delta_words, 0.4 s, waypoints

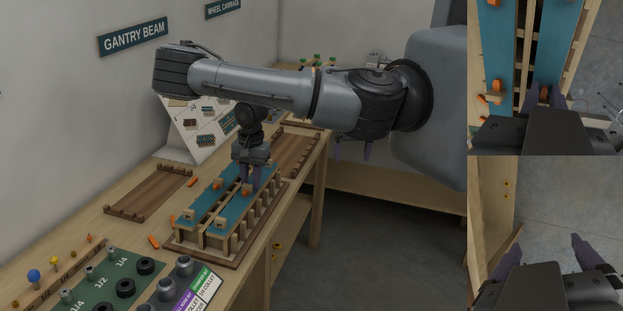R 409 696 1331, 0 100 0, 100 0 0, 94. L 41 601 1004, 1 100 1, 92 0 -40, 25. Base. Camera 1551, 0 46 89, 100 1 0

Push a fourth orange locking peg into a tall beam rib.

R right 0 L left 32 up 48 near 4 ccw 5 B500500500
